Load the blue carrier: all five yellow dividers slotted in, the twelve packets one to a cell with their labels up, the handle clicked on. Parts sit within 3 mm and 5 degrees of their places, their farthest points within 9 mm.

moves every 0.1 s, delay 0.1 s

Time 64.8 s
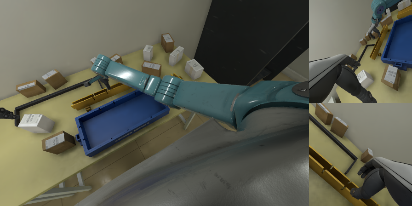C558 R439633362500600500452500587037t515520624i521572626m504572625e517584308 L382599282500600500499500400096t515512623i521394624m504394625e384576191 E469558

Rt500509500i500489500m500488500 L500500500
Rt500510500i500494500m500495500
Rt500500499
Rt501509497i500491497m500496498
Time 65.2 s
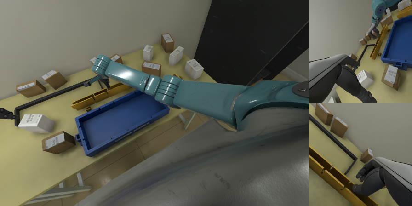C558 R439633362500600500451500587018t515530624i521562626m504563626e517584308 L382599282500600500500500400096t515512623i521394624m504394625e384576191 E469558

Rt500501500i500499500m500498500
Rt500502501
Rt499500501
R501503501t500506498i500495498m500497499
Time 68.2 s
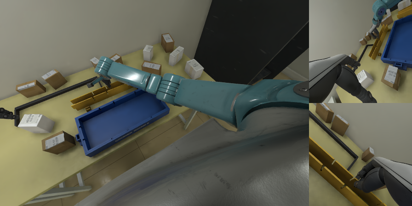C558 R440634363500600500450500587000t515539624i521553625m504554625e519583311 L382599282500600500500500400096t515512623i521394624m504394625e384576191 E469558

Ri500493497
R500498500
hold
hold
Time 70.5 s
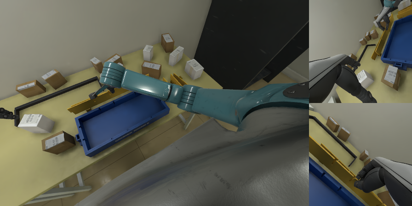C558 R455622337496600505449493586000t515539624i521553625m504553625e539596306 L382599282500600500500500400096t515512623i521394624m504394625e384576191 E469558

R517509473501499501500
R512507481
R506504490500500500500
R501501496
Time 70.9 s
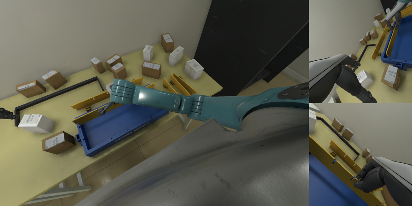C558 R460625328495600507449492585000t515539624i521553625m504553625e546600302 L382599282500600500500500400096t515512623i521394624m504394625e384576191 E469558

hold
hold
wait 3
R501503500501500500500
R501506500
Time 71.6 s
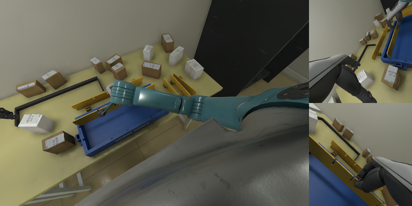C558 R460625328495600507449492585000t515539624i521553625m504553625e546601302 L382599282500600500500500400096t515512623i521394624m504394625e384576191 E469558

R501508500
R500509500
R500511500
R500511500500499501500
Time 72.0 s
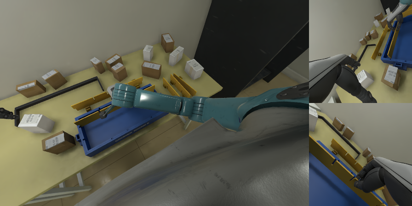C558 R460629328495600507449491585000t515539624i521553625m504553625e546601301 L382599282500600500500500400096t515512623i521394624m504394625e384576191 E469558

R500510500
R500508501
R498505501
R496503500
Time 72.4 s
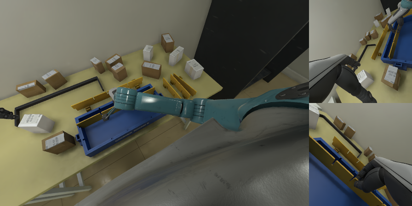C558 R460633328494600507448491585000t515539624i521553625m504553625e547602300 L382599282500600500500500400096t515512623i521394624m504394625e384576191 E469558

hold
R498501499
R501502497
R503503495
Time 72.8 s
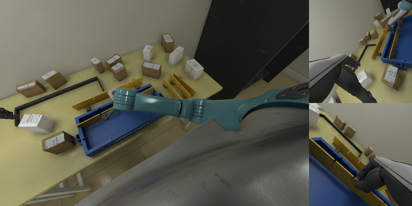C558 R459633328494600508448491585000t515538624i521553625m504553625e547602299 L382599282500600500500500400096t515512623i521394624m504394625e384576191 E469558

R502503497
R500504500 L500500500
R499507502
R499508502
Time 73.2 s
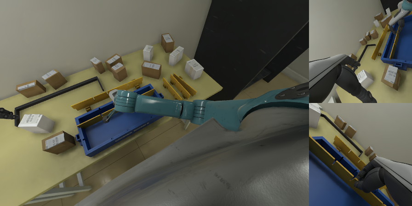C558 R460635328494600507448491585000t515538624i521553625m504553625e548603299 L382599282500600500500500400096t515512623i521394624m504394625e384576191 E469558

R500508501
R500507500
R500504501
hold
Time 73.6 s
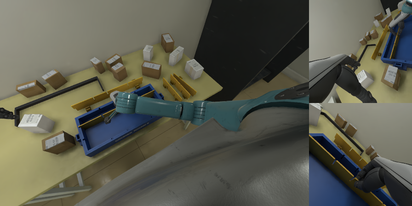C558 R460638328494600508448490585000t515538624i521553625m504553625e548603298 L382599282500600500500500400096t515512623i521394624m504394625e384576191 E469558

hold
R500501500t501507498i500496498m500498499
Rt500502500i500499500m500499500
R500500501t500499500i500501500m500501500
R500499501t500499500i500501500
R500499500t500498500i500502500m500502500e500498504
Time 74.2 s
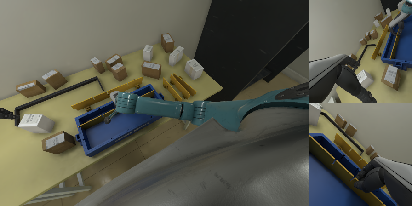C558 R460638328494600507448491585002t515536624i521554625m504554625e548603298 L382599282500600500500500400096t515512623i521394624m504394625e384576191 E469558

R500495501t500498500i500503500m500503500
R498482504t500495500i500507500m500507500
R494472509500501499500m500507500
R483479523498502498500t500497500i500505500
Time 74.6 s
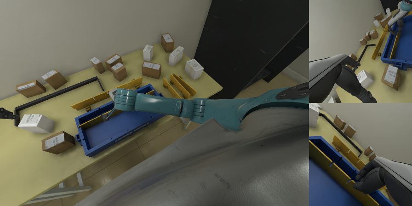C558 R458631330495600508448491585012t515532624i521560625m504560625e546601301 L382599282500600500500500400096t515512623i521394624m504394625e384576191 E469558

R473493539497502497500
R468502546496502497500
R469505545497502498500
R475504537497502499500
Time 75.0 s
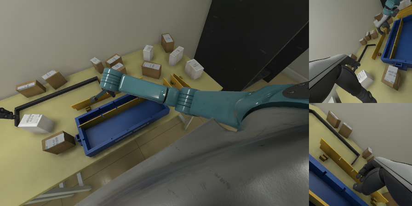C558 R447630348499600502451498587015t515531624i521562625m504562625e530592307 L382599282500600500500500400096t515512623i521394624m504394625e384576191 E469558

R481503528498502499500
R489502516
hold
R500500501
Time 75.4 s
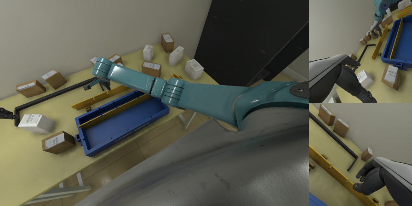C558 R442631355500600500452500588015t515531624i521562625m504562625e522587309 L382599282500600500500500400096t515512623i521394624m504394625e384576191 E469558

hold
R500502500t500501500i500501500
R500512500i500500501
R500521500
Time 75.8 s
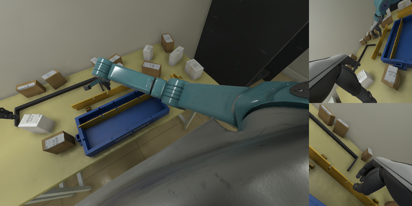C558 R442633356500600500452500588015t515532624i521563625m504562625e522587308 L382599282500600500500500400096t515512623i521394624m504394625e384576191 E469558

R500523500i500499500
R500520500e499501499
R500512500
hold
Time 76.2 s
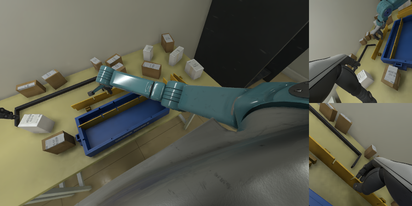C558 R442641356500600500452500588014t515532624i521562625m504562625e522588307 L382599282500600500500500400096t515512623i521394624m504394625e384576191 E469558

R500500500
hold
Rt500503500i500497500m500498500
Rt500505500i500495500m500496500
Ri500495500m500496500
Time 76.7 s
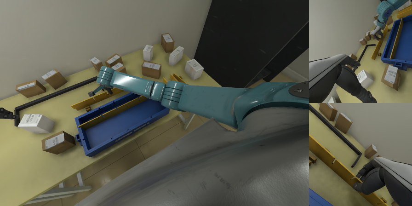C558 R442641356500600500452500588010t515535624i521559625m504560625e522588307 L382599282500600500500500400096t515512623i521394624m504394625e384576191 E469558

Rt500504500i500495500m500495500
Rt500504500i500495500m500495500
Rt500504500i500495500m500495500
Rt500499500i500499500m500495500
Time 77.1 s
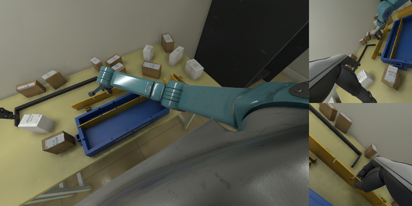C558 R442641356500600500452500588002t515538625i521554626m504555625e522588307 L382599282500600500500500400096t515512623i521394624m504394625e384576191 E469558

Rt500503499i500497499m501500500
Rt501507497i500496498m501500499
Rt501512496i499494497m501499498
R500499500t501512496i499493497m500497498
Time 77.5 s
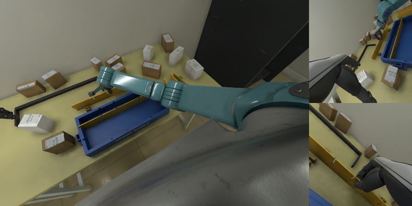C558 R442641356500600500452500588000t515539624i521553625m504555625e522588307 L382599282500600500500500400096t515512623i521394624m504394625e384576191 E469558

R500492500
R500485500t501510497
R500482500
R500483500
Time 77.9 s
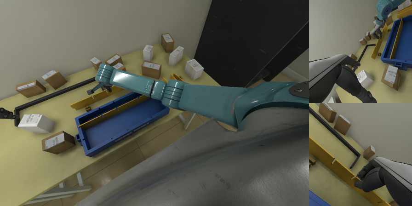C558 R442636356500600501452500588000t515539624i521554625m504555625e523588308 L382599282500600500500500400096t515512623i521394624m504394625e384576191 E469558

R500489500
hold
R500499500
hold
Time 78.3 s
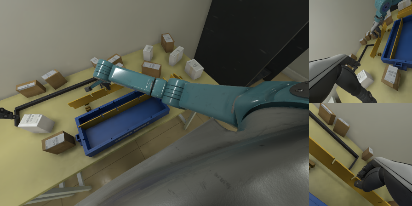C558 R442633356500600500452500588000t515539624i521554625m504555625e523587309 L382599282500600500500500400096t515512623i521394624m504394625e384576191 E469558

Rt502510497
Ri500494498
hold
Rt502509497
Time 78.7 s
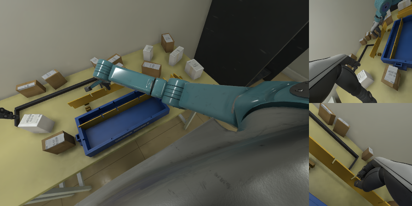C558 R442633356500600500452500588000t516540624i522554626m504555625e523587309 L382599282500600500500500400096t515512623i521394624m504394625e384576191 E469558

hold
hold
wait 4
R501488499
R503475496
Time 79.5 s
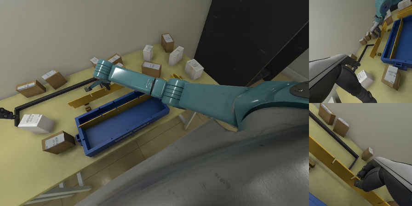C558 R442631355500600500452500588000t516540624i522554626m504555625e523587309 L382599282500600500500500400096t515512623i521394624m504394625e384576191 E469558

R509469486
R516472476501499501500
R523482467
R527493461501500501500
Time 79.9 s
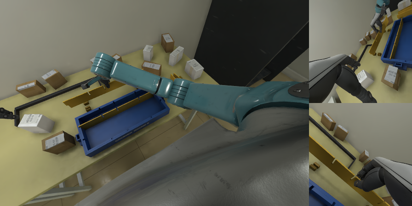C558 R448620346498600502452498587000t516540624i522554626m504555625e530591309 L382599282500600500500500400096t515512623i521394624m504394625e384576191 E469558

R527499458501500501500e528518490
R527501458501499501500e527516490
R528502459501499500500e526515488
R528503459501500500500e524515486
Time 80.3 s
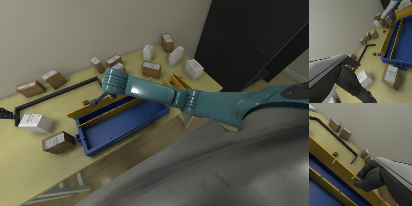C558 R459620328497600504451495587000t516540624i522554626m504555625e542598304 L382599282500600500500500400096t515512623i521394624m504394625e384576191 E469558

R526505461501500501500
R523509465
R515515478500499500500
R507518490
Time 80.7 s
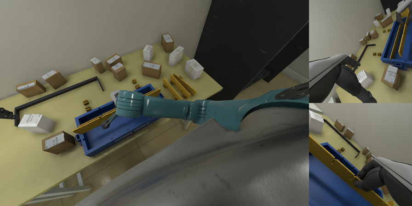C558 R468623314495600505451493587000t516540624i522554626m504555625e551603298 L382599282500600500500500400096t515512623i521394624m504394625e384576191 E469558

R502512497
R500504499
hold
hold
hold
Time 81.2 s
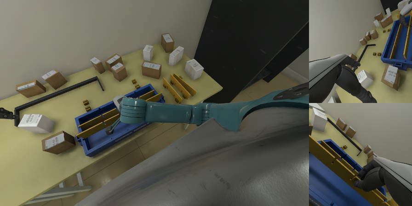C558 R469626313495600505450493587000t516540624i522554626m504555625e553604297 L382599282500600500500500400096t515512623i521394624m504394625e384576191 E469558

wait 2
R500502500
R500505500501500501500
R500508500
R500510500
R500511500
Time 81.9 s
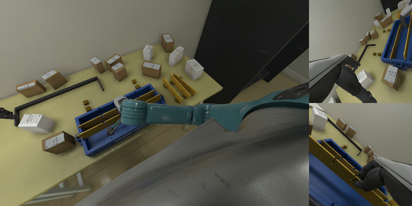C558 R469629314495600506451492587000t516540624i522554626m504555625e554605296 L382599282500600500500500400096t515512623i521394624m504394625e384576191 E469558

R501511500
R500510500
R500509500
R499506501
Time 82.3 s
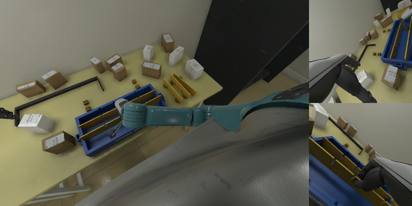C558 R469633313494600506450492586000t516540624i522554626m504555625e555605294 L382599282500600500500500400096t515512623i521394624m504394625e384576191 E469558

R498503501
R498501501
R498501499
R500502497
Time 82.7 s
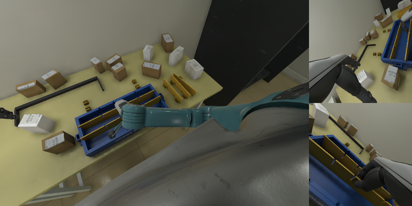C558 R468635314495600506450492587000t516540624i522554626m504555625e554605294 L382599282500600500500500400096t515512623i521394624m504394625e384576191 E469558

R502502495
R502502497e502499501
R500504500e501499503
R499507501e501500501
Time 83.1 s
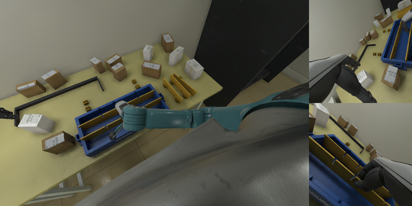C558 R468636313494600506451492587000t516540624i522554626m504555625e555605294 L382599282500600500500500400096t515512623i521394624m504394625e384576191 E469558

R499508501
R500508501
R500507500
hold
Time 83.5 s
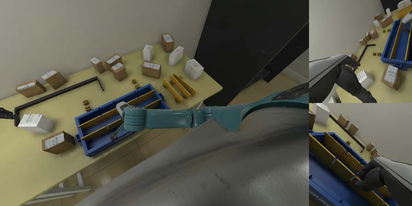C558 R469639313495600506450492586000t516539624i522554626m504555625e556605294 L382599282500600500500500400096t515512623i521394624m504394625e384576191 E469558

R500502500
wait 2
R500501500t501507498i499495498m500498499
R500500500t500502500i500498500m500499500
Rt500499500i500501500m500501500
R500499500t500499500i500501500
R500499500t500498500i500502500m500502500
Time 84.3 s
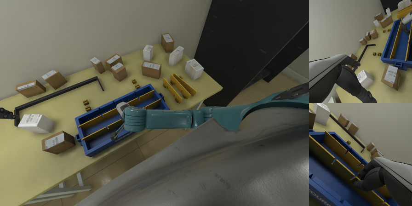C558 R469639313495600506450492586002t515538625i522555626m504555625e556605294 L382599282500600500500500400096t515512623i521394624m504394625e384576191 E469558

R500496501t500498500i500503500m500503500
R503483502500499500500t500495500i500507500m500506500
R508472506500495500500t500495499
R521477516499486499500t500496500
